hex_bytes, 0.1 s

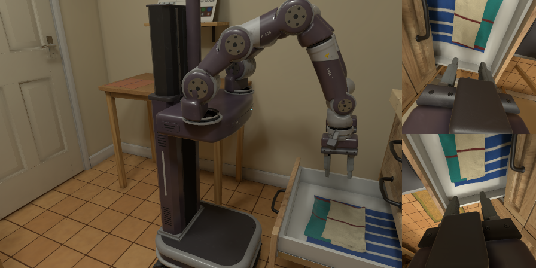R 418 446 743, 12 99 -6, 89 -13 -43, 50. L 502 445 909, 12 99 -6, -89 14 44, 50. Base. Camera 1167, -1 38 92, 100 2 0

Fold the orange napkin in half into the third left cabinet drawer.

7FC78172B8607F97F465480087B72E79F8017FD64E800800800
